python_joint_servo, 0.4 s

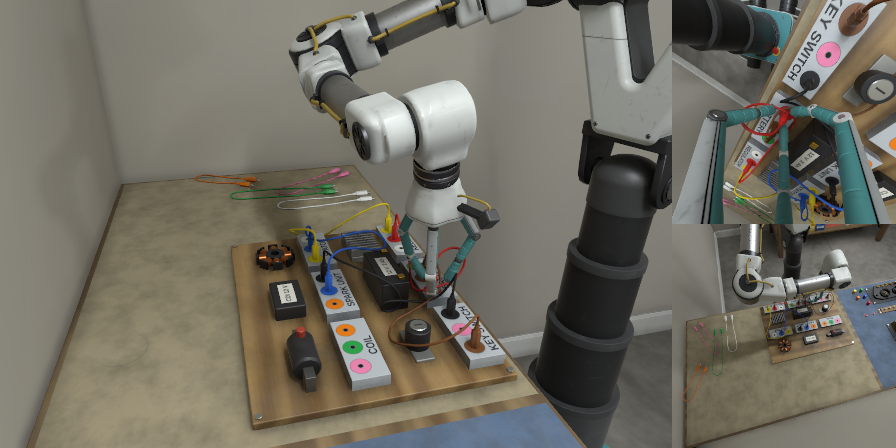R joints 62 38 -86 114 -104 99 -86, 292 -108 40, -24 -16 -96, 93 -31 -18, 28, tips 0 -22 200, 15 10 200, -20 11 199. Torso joints 465. Base. Camera 785 384 474, -48 -76 -44, -85 53 0
arm.servo_j([1.087, 0.659, -1.507, 1.985, -1.823, 1.726, -1.508])
arm.gripper.move(0.028)
arm.move_thumb(0.000, -0.022, 0.200)
arm.move_index(0.015, 0.010, 0.200)
arm.move_middle(-0.020, 0.011, 0.199)
torso.move(0.465)
base.move(0.000, 0.000, 0.000)

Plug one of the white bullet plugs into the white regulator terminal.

arm.servo_j([1.180, 0.728, -1.401, 2.146, -1.713, 1.776, -1.390])
arm.move_index(0.015, 0.009, 0.200)
arm.move_middle(-0.020, 0.010, 0.199)
